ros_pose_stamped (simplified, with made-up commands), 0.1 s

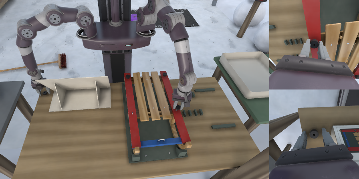R 176 -552 17, 0 0 -100, -15 99 0, 52. L 523 318 197, 1 1 -100, -29 -96 -1, 29. Base. Camera 1081 -28 994, -66 10 -74, 12 99 3
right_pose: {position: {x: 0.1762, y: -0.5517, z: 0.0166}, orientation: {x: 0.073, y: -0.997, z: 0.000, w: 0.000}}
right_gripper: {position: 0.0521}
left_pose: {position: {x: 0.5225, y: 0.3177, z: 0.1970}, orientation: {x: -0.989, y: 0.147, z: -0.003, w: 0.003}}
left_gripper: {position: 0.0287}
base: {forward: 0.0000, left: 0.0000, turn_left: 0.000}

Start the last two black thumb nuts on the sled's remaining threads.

right_pose: {position: {x: 0.1757, y: -0.5522, z: 0.0164}, orientation: {x: 0.073, y: -0.997, z: -0.001, w: 0.001}}
right_gripper: {position: 0.0009}
left_pose: {position: {x: 0.5227, y: 0.3177, z: 0.1970}, orientation: {x: -0.989, y: 0.147, z: -0.003, w: 0.003}}
left_gripper: {position: 0.0000}
base: {forward: 0.0000, left: -0.0002, turn_left: 0.000}
